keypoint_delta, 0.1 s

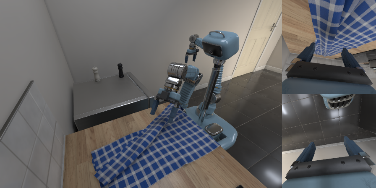R 505 474 1328, 0 100 0, -91 0 -41, 94. L 80 418 441, -36 80 -49, 74 -8 -67, 87. Camera 1405, -2 55 83, 100 4 0

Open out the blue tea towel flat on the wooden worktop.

R500500499499499501499500501 L481503464500504501486490500
